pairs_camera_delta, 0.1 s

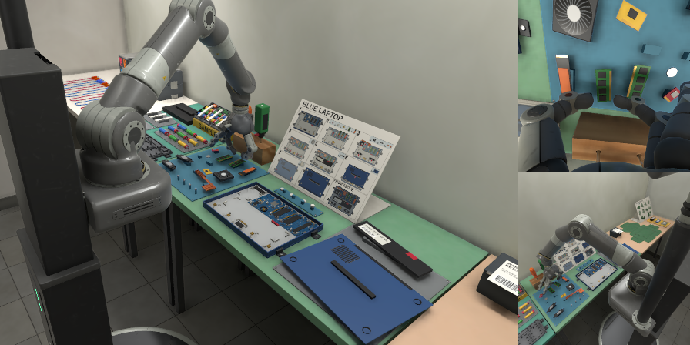R -77 -66 1583, -5 88 47, -71 -36 60, 31, tips 0 -29 158, 30 124 157, 0 26 160, -30 124 157. Base. Camera 737, 5 -88 -47

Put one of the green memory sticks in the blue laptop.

position x=+0 y=+3 z=+2 rotation rx=+0.1 ry=+0.0 rz=-0.1 grip=+1 thumb thumb_x=+0 thumb_y=+0 thumb_z=+1 index index_x=+0 index_y=+0 index_z=+0 middle middle_x=+0 middle_y=+0 middle_z=+0 ring ring_x=+0 ring_y=+0 ring_z=+0 | base forward=+0 left=+0 turn_left=+0.0
